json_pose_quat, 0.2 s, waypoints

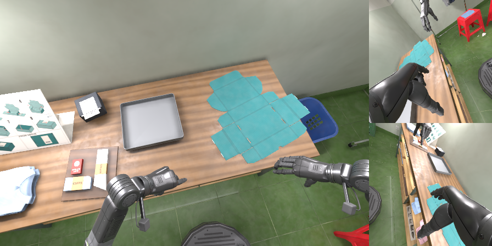R 417 -246 170, -2 6 -100, 53 85 4, 96, tips 15 -12 123, 21 106 124, 4 106 125, -13 107 122, -28 104 102. L 421 207 175, 2 -6 -100, -34 94 -7, 72, tips 15 12 123, 16 -106 124, 6 -43 75, -10 -40 66, -21 -39 60. Base. Camera 323 145 910, 43 -1 -90, -8 -100 -3
{"right": {"position": [0.417, -0.246, 0.170], "rotation": [0.018, -0.274, -0.961, -0.026], "gripper": 0.096, "thumb": [0.015, -0.012, 0.123], "index": [0.021, 0.106, 0.124], "middle": [0.004, 0.106, 0.125], "ring": [-0.013, 0.107, 0.122], "little": [-0.028, 0.104, 0.102]}, "left": {"position": [0.421, 0.207, 0.175], "rotation": [0.005, -0.175, 0.984, -0.033], "gripper": 0.072, "thumb": [0.015, 0.012, 0.123], "index": [0.016, -0.106, 0.124], "middle": [0.006, -0.043, 0.075], "ring": [-0.010, -0.040, 0.066], "little": [-0.021, -0.039, 0.060]}, "base": [0.000, 0.000, 0.000]}

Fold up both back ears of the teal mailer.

{"right": {"position": [0.421, -0.220, 0.173], "rotation": [0.000, -0.193, -0.981, -0.032]}, "left": {"position": [0.421, 0.207, 0.176], "rotation": [0.006, -0.175, 0.984, -0.034], "gripper": 0.071, "index": [0.015, -0.106, 0.124], "middle": [0.006, -0.043, 0.074], "ring": [-0.011, -0.040, 0.067]}}
